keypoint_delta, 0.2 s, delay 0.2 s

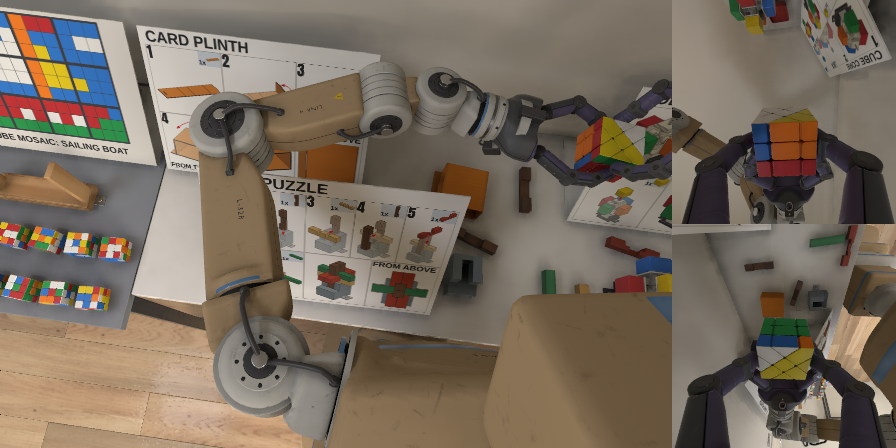R 373 502 267, -41 91 11, -25 0 -97, 54, tips 0 -36 146, 0 35 147. L 363 529 268, 96 8 -25, 26 -1 97, 53, tips 0 37 146, 0 -33 147. Base. Camera 1691, 1 95 30, 100 -1 0

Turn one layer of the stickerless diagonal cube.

R493496509498505471528507498t500505499i500491498 L500500500496501486503501515t500496500i500507498 B500500500
